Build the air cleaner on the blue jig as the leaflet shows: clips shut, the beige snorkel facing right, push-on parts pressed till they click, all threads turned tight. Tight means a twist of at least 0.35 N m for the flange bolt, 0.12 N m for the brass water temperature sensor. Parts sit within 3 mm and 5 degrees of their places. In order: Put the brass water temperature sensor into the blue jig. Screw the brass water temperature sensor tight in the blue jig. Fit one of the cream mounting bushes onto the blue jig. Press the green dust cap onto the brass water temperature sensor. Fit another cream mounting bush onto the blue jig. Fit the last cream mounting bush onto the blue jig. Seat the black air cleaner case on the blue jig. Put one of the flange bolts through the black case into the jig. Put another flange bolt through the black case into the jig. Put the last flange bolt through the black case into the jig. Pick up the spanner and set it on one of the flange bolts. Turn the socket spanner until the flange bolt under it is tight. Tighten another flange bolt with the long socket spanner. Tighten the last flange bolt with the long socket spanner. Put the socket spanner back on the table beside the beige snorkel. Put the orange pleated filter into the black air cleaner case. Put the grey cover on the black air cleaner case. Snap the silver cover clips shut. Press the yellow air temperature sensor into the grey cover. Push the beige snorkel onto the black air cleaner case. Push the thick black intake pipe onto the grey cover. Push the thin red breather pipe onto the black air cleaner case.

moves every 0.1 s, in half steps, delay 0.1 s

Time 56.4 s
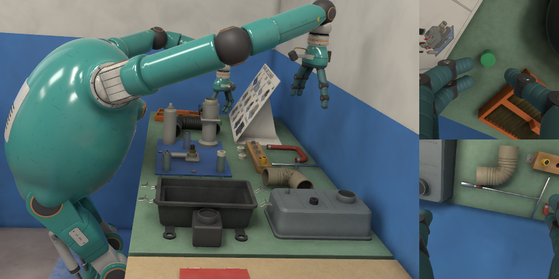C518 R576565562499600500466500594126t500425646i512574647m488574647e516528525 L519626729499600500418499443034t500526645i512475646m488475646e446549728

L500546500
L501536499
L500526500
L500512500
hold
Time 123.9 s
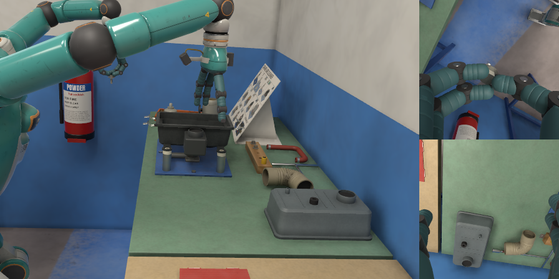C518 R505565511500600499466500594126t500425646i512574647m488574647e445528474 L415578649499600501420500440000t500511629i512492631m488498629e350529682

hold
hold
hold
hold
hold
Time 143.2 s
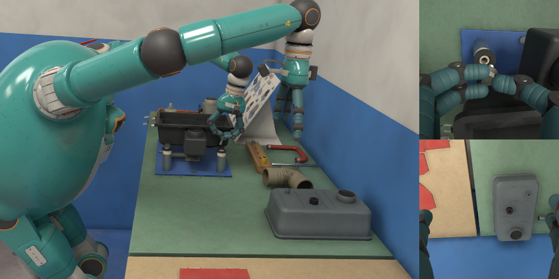C518 R548565488499600500492500600126t500425646i512574647m488574647e480527469 L518611589483599503402483491002t500511629i512492631m488492631e485544649

L500500500
hold
L501500501
L504504501
L506506500
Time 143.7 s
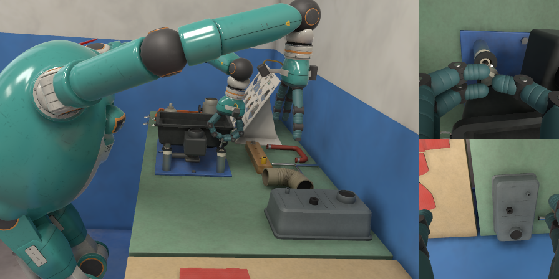C518 R548565488499600500492500600126t500425646i512574647m488574647e480527469 L518612589483599502402484491002t500511629i512492631m488492631e486545649

L506508497
L506508497
L504508501
L503508503
L501506501
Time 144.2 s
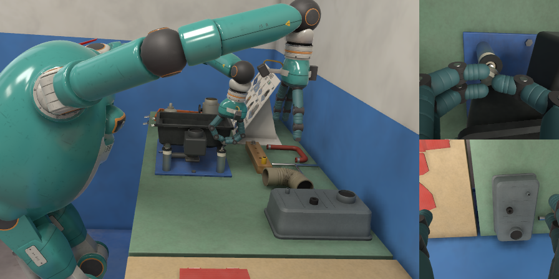C518 R548565488499600500492500600126t500425646i512574647m488574647e480527469 L519614589483599502402484491002t500511629i512492631m488492631e486547648

L499506501e499494501
L499506501
L497504503
L496504502
L494506500
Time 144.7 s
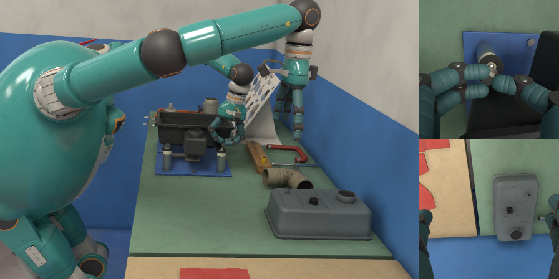C518 R548565488499600500492500600126t500425646i512574647m488574647e480527469 L519615590483599502402484491002t500511629i512492631m488492631e486546648

L494508500
L496508502
L497508500
L500500500
hold
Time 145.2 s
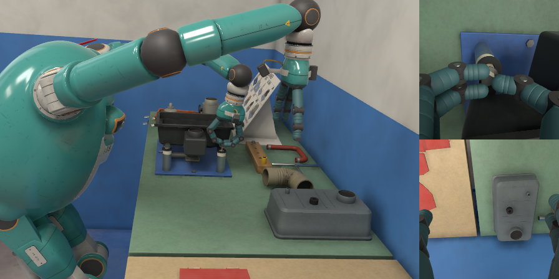C518 R548565488499600500492500600126t500425646i512574647m488574647e480527469 L518616590484599502402484491002t500511629i512492630m488492630e486547649

hold
hold
hold
hold
L499500501
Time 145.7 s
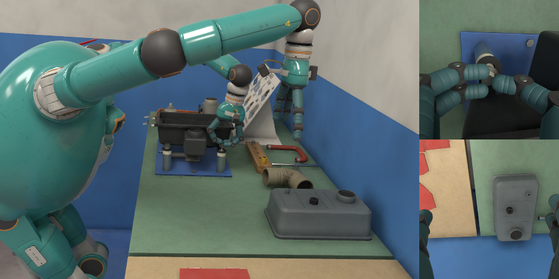C518 R548565488499600500492500600126t500425646i512574647m488574647e480527469 L518616590483599502402484491002t500511629i512492631m488492631e486547649

L497500500500498500500
L497502503500488500500
L497502503500478500500
L496502502500482500500
L497502500500494500500
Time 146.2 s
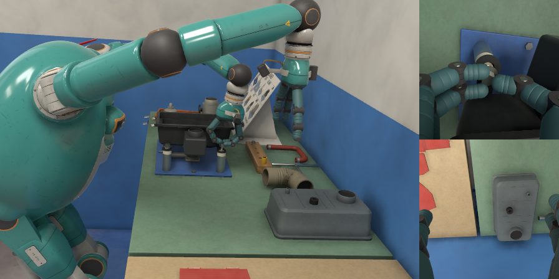C518 R548565488499600500492500600126t500425646i512574647m488574647e480527469 L518616590484599501403484481002t500511629i512492630m488492631e486547650

L499502499500512500500
L498502496500526500500
L498502496500532500500
L501502499500530500500
L503502500501520501500
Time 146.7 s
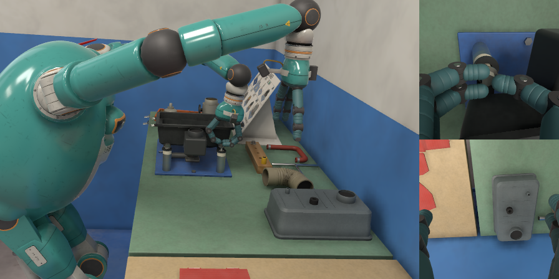C518 R548565488499600500492500600126t500425646i512574647m488574647e480527469 L517616590484599503401484497002t500511629i512492630m488492630e486547649

L503502500500506500500
L500502500500488500500
L499502501500476500500
L499502501500482500500
hold
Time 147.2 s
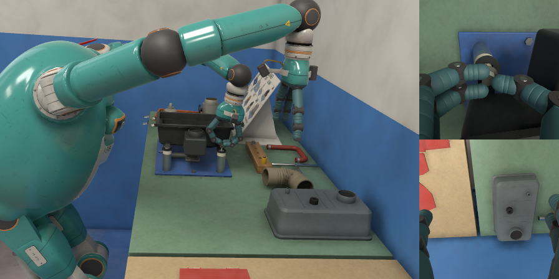C518 R548565488499600500492500600126t500425646i512574647m488574647e480527469 L517616590484599503402484492002t500511629i512492630m488492631e486547649

hold
hold
L500506500
L500512500
L500500500
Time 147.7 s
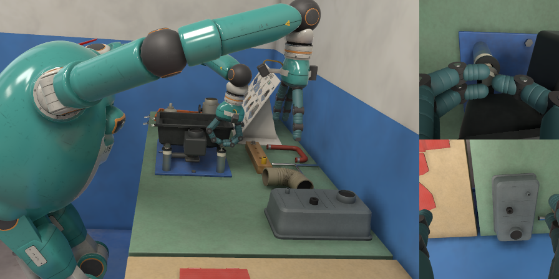C518 R548565488499600500492500600126t500425646i512574647m488574647e480527469 L517616590484599502402484491002t500511629i512492630m488492630e486547649

hold
hold
hold
hold
hold
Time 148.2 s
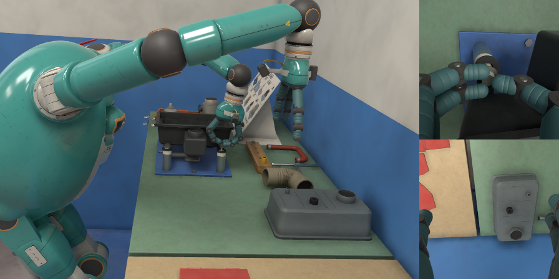C518 R548565488499600500492500600126t500425646i512574647m488574647e480527469 L517616590483599503402484491002t500511629i512492630m488492631e486547649

L504502501
L506502503500498500500
L503502503500488500500
L499502501500478500500
L496500502500482500500
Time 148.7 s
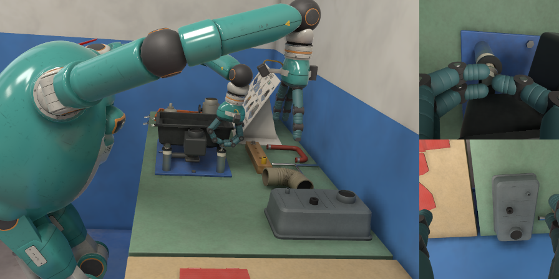C518 R548565488499600500492500600126t500425646i512574647m488574647e480527469 L518616590483599502402484487002t500511629i512492630m488492631e486548650

L497500500500494500500
L497500497500512500500
L498500496500526500500
L501500496500532500500
L503500497500530500500
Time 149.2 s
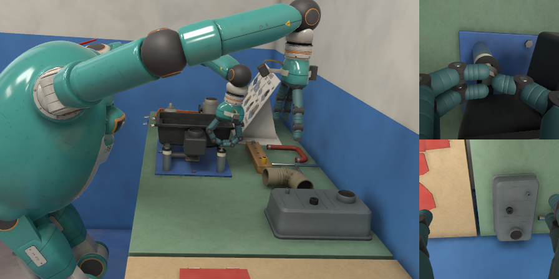C518 R548565488499600500492500600126t500425646i512574647m488574647e480527469 L517616590484599503402484492002t500511629i512492630m488492631e486548650

L503500497500518500500
L503500500500504500500
L501500501500488500500
L500500503500476500500
L497500503500482500500
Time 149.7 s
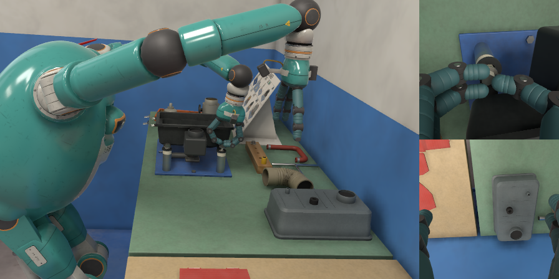C518 R548565488499600500492500600126t500425646i512574647m488574647e480527469 L518616589484599503401484497002t500511629i512492630m488492631e486548648

L499500501
hold
hold
hold
L500502500
L500506500
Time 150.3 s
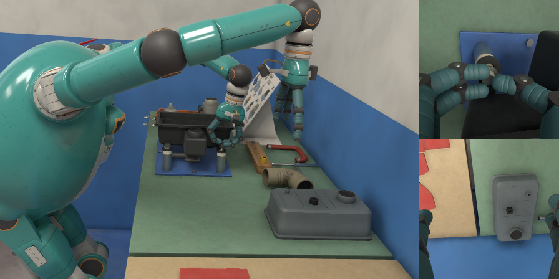C518 R548565488499600500492500600126t500425646i512574647m488574647e480527469 L518616590484599503402484491002t500511630i512492630m488492631e486548649

L500508500
L500508500
L501508501
L500500500
hold
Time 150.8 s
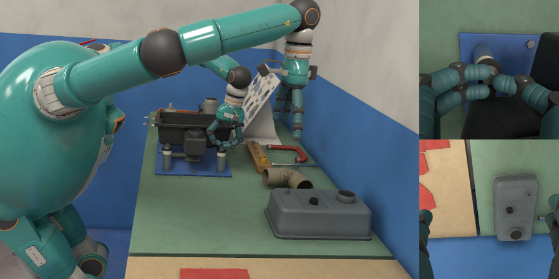C518 R548565488499600500492500600126t500425646i512574647m488574647e480527469 L518618589484599502402484491002t500512630i512493630m488493630e486549649

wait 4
L501500501t500497498i500502499
Lt500499500i500501500m500501500
Lt500501500i500499500m500499500
Lt500503500i500497500m500497500
Lt500504500i500496500m500496500
Lt500506500i500492500m500492500
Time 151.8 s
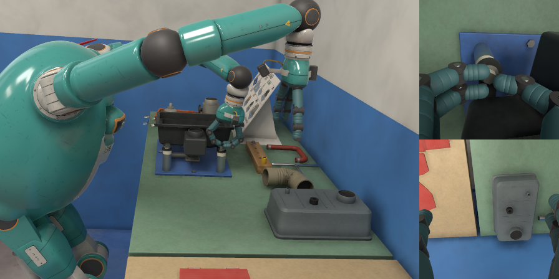C518 R548565488499600500492500600126t500425646i512574647m488574647e480527469 L518618590484599503402484491005t500514630i512492630m488492630e486549649

Lt500503499
hold
Li500498501
Lm500499501
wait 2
L500460500t500504500i500495500m500495500
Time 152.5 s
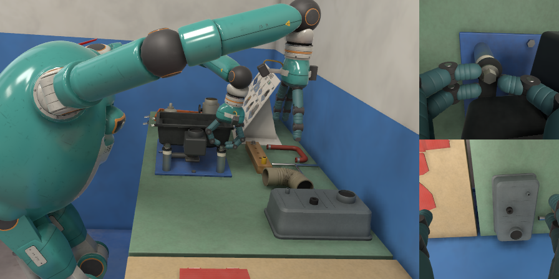C518 R548565488499600500492500600126t500425646i512574647m488574647e480527469 L518618590484599503402484491016t500518629i512484631m488484631e486549649

L501418501
L506398511499498499500
L512408528501494499500
L530428559501486496500
L545454586503478494500
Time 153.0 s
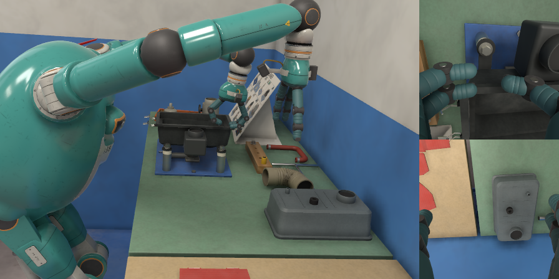C518 R548565488499600500492500600126t500425646i512574647m488574647e480527469 L519598593485599502402485489024t500521629i512480631m488480631e484540651

L554476603503476494500e477486545
L556490607503474491500
L556496607503474491500
L556500607503474491500
L556504607503474491500
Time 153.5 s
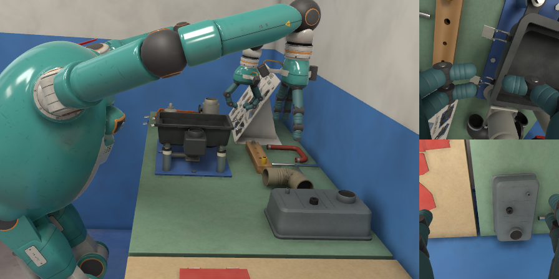C518 R548565488499600500492500600126t500425646i512574647m488574647e480527469 L534592619491600501406492467025t500522629i512479631m488480631e478538662

L556510607503474491500
L548536592501478493500
L540564577500482494500
L530594556500486494500
L521608539501490496500
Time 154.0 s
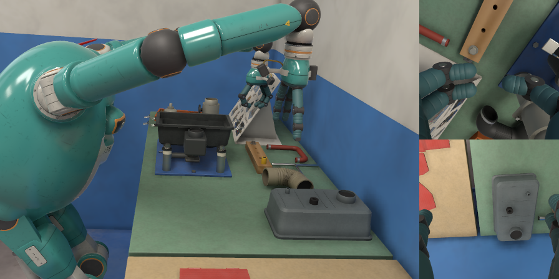C518 R548565488499600500492500600126t500425646i512574647m488574647e480527469 L547599645497600501415497447025t500522629i512479631m488480631e478544667

L514610526500494497500e506546505
L510596515500496497500
L504558507
hold
hold
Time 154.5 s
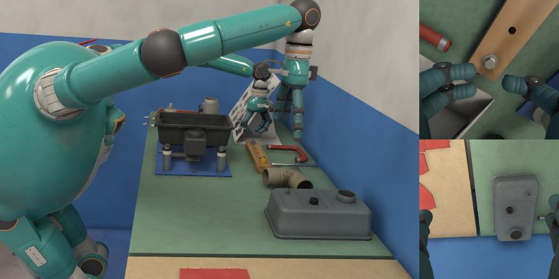C518 R549565488499600500492500600126t500425646i512574647m488574647e480528469 L550624652498600501418499442025t500522629i512479631m488480631e479555668

hold
L500524497
L498546496501498499500
L497546497
L499530499
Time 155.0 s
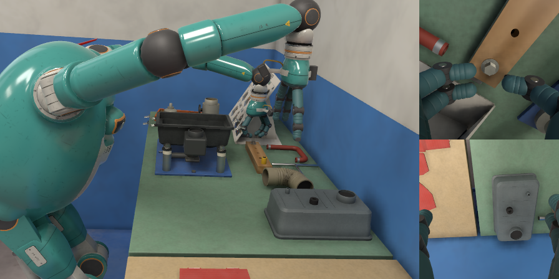C518 R548565488499600500492500600126t500425646i512574647m488574647e480528469 L550629652499600501419500442025t500522629i512479631m488480631e479557668

L499516499
hold
hold
hold
Lt500494501i500505500m500505500
hold
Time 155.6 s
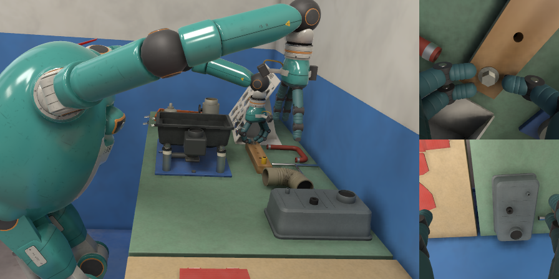C518 R548565488499600500492500600126t500425646i512574647m488574647e480528469 L550634652500600501419500442025t500522629i512479631m488480631e479559668

Lt500495500i500505500m500505500
Lt500497500i500505500m500505500
Lt500498500i500505500m500505500
Lt500497500i500505500m500505500
Lt500496500i500505500m500505500
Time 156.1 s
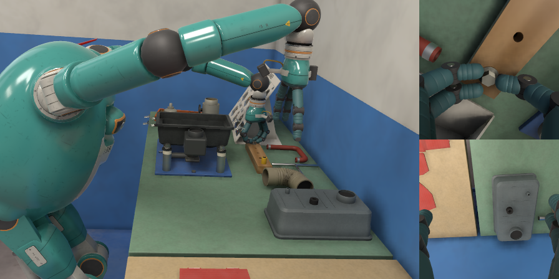C518 R548565488499600500492500600126t500425646i512574647m488574647e480528469 L550634652500600501419500442010t500515630i512487631m488487631e479559668

Li500505500m500505500
Lt500496500i500505500m500505500
Lt500500499i500503499m500503499
Lt500499498m500501499
Lt500497497i500503498m500502498
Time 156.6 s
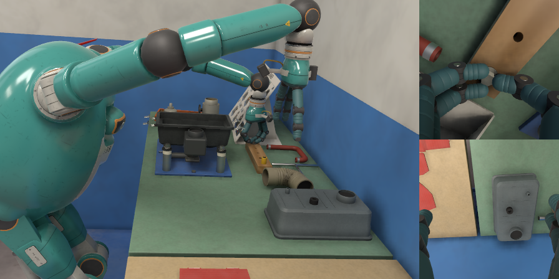C518 R548565488499600500492500600126t500425646i512574647m488574647e480528469 L550633652500600501419500442003t500512631i512492632m488492631e479559668

Lt500495497i500503498m500503498
Li500503498
Lt500495498i500504498m500504498
hold
hold
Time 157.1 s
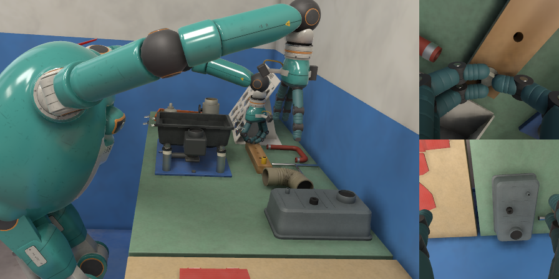C518 R548565488499600500492500600126t500425646i512574647m488574647e480528469 L550633652500600501419500442002t500511629i512492631m488492631e479559668

L500458500500498500500
L497414500500492500500t500496498
L489388498500484500500
L479384496500478503500m500503498
L476382496500474503500t500497498i500503498
